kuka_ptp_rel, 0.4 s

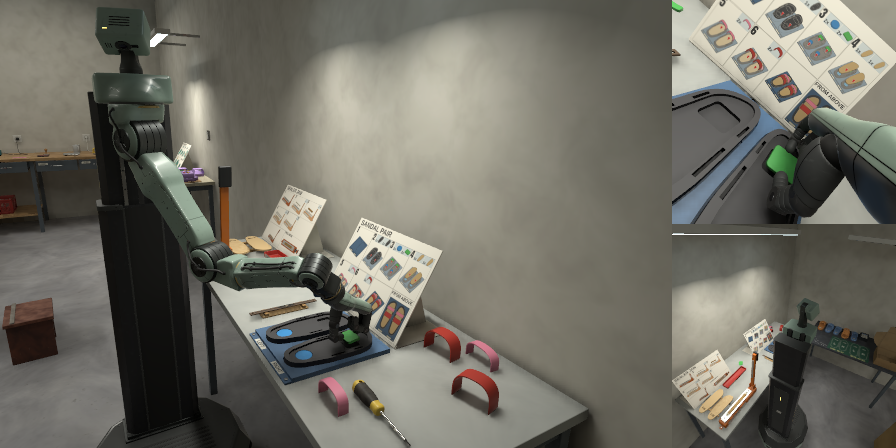R joints -31 32 71 33 -86 -62, 552 426 34, 0 0 -100, -11 99 0, 20, tips 22 29 129, 23 83 130, 8 53 78, -13 50 69. Torso joints 632. Base. Camera 1456 -144 644, -84 48 -26, 50 87 1

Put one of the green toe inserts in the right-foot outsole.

PTP_REL {A1 -0.15, A2 -1.09, A3 -0.30, A4 -0.67, A5 2.48, A6 1.40}
GRIP(17.0)
SET_thumb({thumb_x -0.3, thumb_y -2.0, thumb_z 0.8})
SET_index({index_x -0.3, index_y 1.7, index_z 0.5})
